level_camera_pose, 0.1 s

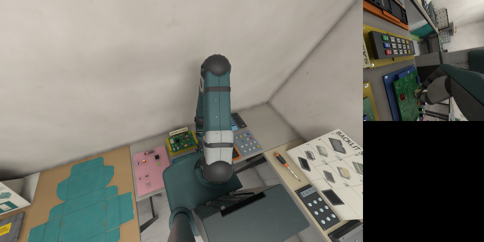R 107 799 259, -43 85 -31, 59 0 -81, 0, tips 15 38 125, 16 56 126, 7 44 64. Base. Camera 1684, 0 84 54, 100 0 0
R527700315457585469559500419000t500500500i500500500m500500500 B500500500

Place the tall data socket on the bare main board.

R529700314457585471555500416000t501507498i501493498
